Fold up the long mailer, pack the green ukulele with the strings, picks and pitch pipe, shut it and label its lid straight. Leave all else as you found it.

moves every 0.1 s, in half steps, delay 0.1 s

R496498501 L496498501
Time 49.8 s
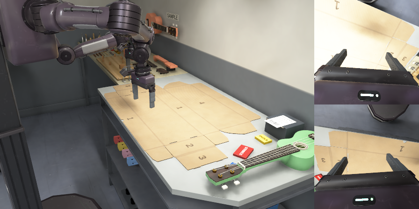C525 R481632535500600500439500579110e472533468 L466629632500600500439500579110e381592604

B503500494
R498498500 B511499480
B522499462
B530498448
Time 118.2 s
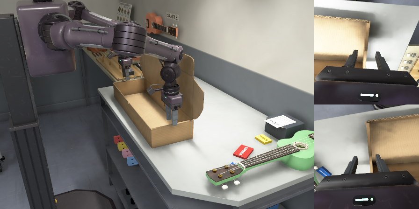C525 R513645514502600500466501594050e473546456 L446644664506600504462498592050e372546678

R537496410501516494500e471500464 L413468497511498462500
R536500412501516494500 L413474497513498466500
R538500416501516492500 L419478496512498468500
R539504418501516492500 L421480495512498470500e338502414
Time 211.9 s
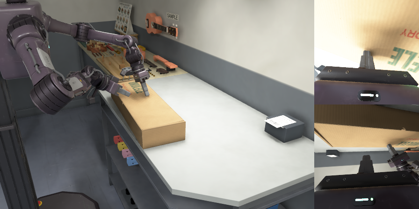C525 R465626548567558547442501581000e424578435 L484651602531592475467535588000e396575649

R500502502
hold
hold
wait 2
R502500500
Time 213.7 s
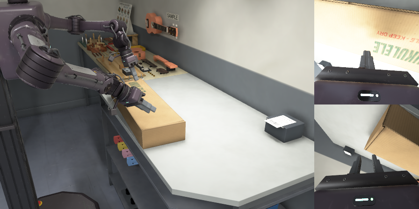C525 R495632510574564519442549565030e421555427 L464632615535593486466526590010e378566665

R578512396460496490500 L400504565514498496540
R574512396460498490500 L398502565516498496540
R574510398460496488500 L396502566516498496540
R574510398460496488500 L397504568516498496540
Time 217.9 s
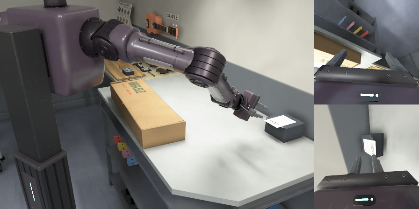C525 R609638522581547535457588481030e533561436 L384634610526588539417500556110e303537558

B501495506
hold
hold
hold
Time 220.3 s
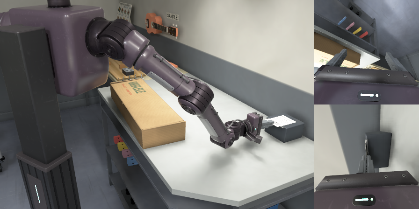C525 R622655527591507540494600497000e527594460 L384634609525588539416500554110e304537556

hold
hold
R500498500
R500498502
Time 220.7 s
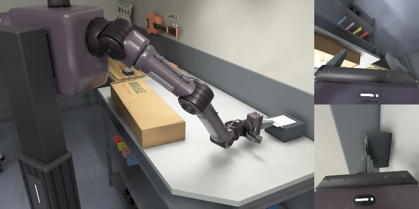C525 R622655527591507540494600497000e527594460 L384634609525588539416500554110e304537556

hold
hold
R492494497
R480486491500500502500
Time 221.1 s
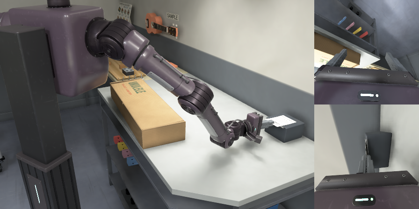C525 R621655527591507540494600497000e527594459 L384634609525588539416500554110e304537556

R461470481497500507500
R450454475494500513500
R444448474493500519500
R442444474489500524500
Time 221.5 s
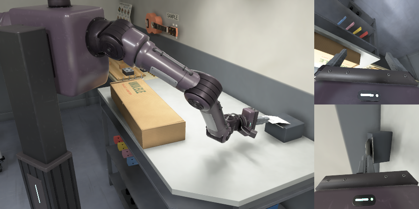C525 R611647522590517539484599493000e531580445 L384634609525588539416500554110e304537556

R438434475486500532500
R436432475485500537500
R455454482489498522500
hold
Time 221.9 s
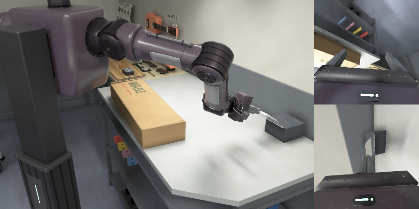C525 R599634517584539537464592483000e533554432 L384634609525588539416500554110e304537557

R498500498500500502500
R502500500
hold
hold
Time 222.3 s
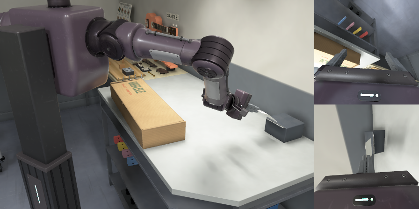C525 R599634518584540537463592483000e533554432 L384634609525588539416500554110e304537557

hold
hold
hold
hold
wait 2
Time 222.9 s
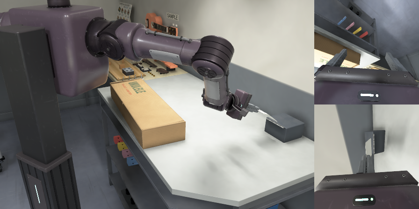C525 R599634517584540537463592483000e533554432 L384634609525588539416500554110e304537556

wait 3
Re502500502
hold
hold
Re502502500
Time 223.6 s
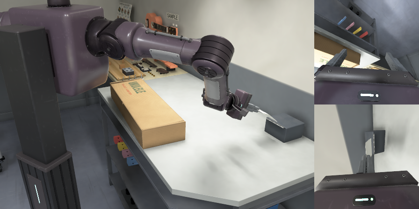C525 R599634517584540537463592483000e533554432 L384634609525588539416500554110e304537557

R490496501500500502500
R449482513497502508500
R407468528494502513500e494476489
R386462537494502515500
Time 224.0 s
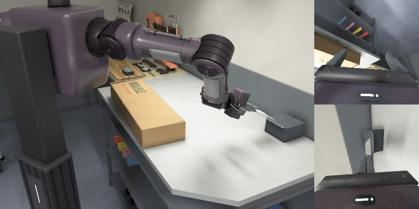C525 R595633519583543536460590483000e532552432 L384634609525588539416500554110e304537557

R388464536494502517500e497490496
R411470527494502513500e500500500
R436480519495500509500e503508506
R446486518497500508500e509514517
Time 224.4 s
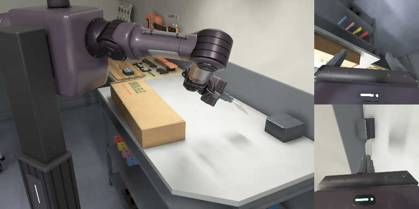C525 R570625526578554532450584479000e532550431 L384634609525588539416500554110e304537556

R448488516497502508500e519514534
R457488510497502507500e522508543
R465488509499500504500e524500543
R471488506496500503500e523500549
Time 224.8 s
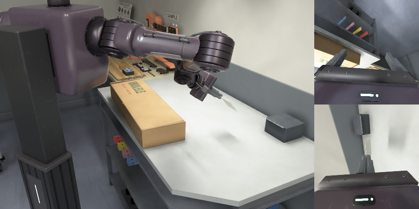C525 R562623529575558531446581478000e534551434 L384634609525588539416500554110e304537557

R474486504496500503500e523494549
R482492505
R484496502498502502500
R482496503499502504500
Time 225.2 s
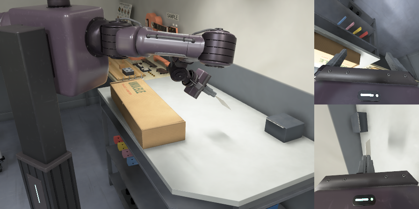C525 R557622531574560531445580476000e538551443 L384634609525588539416500554110e304537557

R482496505
R482498505500500502500
R480496505500500502500
R473498510499500504500e514486555
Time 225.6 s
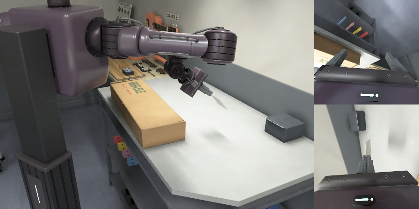C525 R552621532572562530442578476000e541552452 L384634609525588539416500554110e304537556

R470502514499498506500e514452569 Le500502502
R479498507499500504500e507418574
R468490503497504505500e495398608
R445490510495504507500e478390641
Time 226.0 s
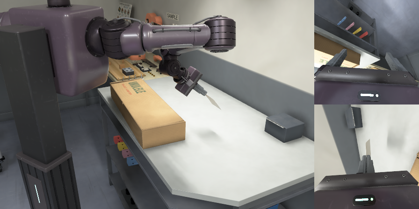C525 R547621534570565530440576475000e542543464 L384634609525588539416500554110e304537556

R432494518495502509500e461412637
R415496525496502513500e442426632
R393500530494504517500e421430635
R380502536493502519500e399430626
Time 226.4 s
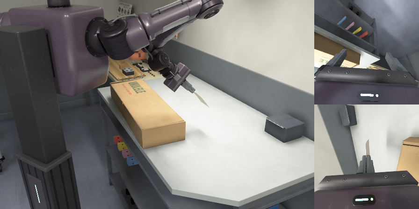C525 R530619539565571526434570474000e529518501 L384634609525588539416500554110e304537556

R376504536493502519500e386432603
R378504536493502519500e398456577
R378504534493502519500e429488557
R410502523494500515500e462504534
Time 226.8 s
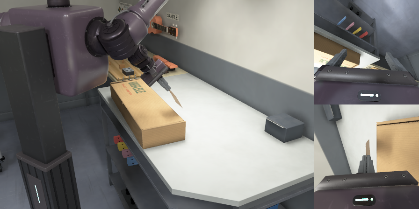C525 R502620548555581520424559472000e507508520 L383634609525588539416500554110e304537556

R465502509
R496500501
hold
hold
